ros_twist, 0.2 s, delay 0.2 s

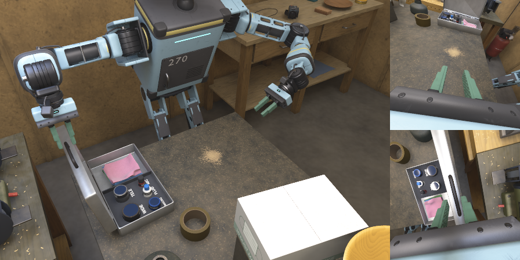R 452 -605 303, 24 0 -97, 0 -100 0, 28. L 470 139 147, 0 -88 -47, -100 0 0, 34. Base. Camera 1237 -621 930, -66 38 -65, 50 86 0

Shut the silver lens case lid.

right_twist: {linear: {x: 0.005, y: -0.005, z: -0.028}, angular: {x: 0.00, y: 0.00, z: 0.00}}
right_gripper: {position: 0.028}
left_twist: {linear: {x: 0.000, y: 0.000, z: 0.000}, angular: {x: 0.00, y: 0.00, z: 0.00}}
left_gripper: {position: 0.034}
cmd_vel: {linear: {x: 0.000, y: 0.000}, angular: {z: 0.00}}
